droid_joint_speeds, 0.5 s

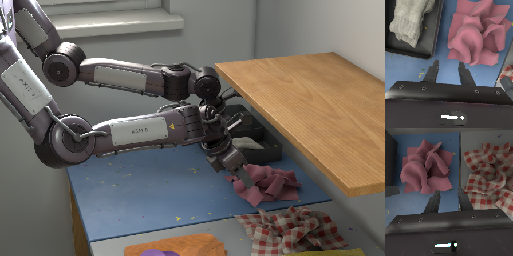R joints 32 12 -41 66 -23 -48 49, 650 -53 85, 54 16 -83, 25 -97 -2, 38. L joints 29 -6 -18 59 13 -75 22, 632 101 79, 25 5 -97, 27 -96 2, 42. Torso joints 844. Base. Camera 299 -1371 845, 15 90 -42, 99 -16 1

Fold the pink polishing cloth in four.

[0.18, -0.20, -0.09, -0.58, 0.15, 0.30, -0.15, 0.73, 0.11, -0.05, 0.08, -0.37, -0.07, 0.26, 0.01, 0.65, 0.000, 0.000, 0.000, 0.000]
